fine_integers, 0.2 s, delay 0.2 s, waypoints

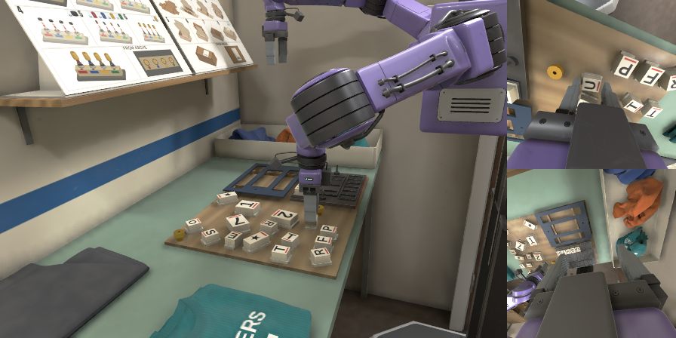R 596 -215 399, 0 0 -100, 0 -100 0, 94. L 353 181 50, 0 0 -100, -18 98 0, 42. Base. Camera 118 952 452, 43 -84 -33, -90 -44 -5
59633,-21527,39928,31415,3,3,9400,35323,18146,4989,-2875,31276,-18,4179,0,0,0

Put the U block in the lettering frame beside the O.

59679,-21483,39917,31414,5,7,9400,35323,18142,3442,-2829,31302,54,4279,-2,1,-1
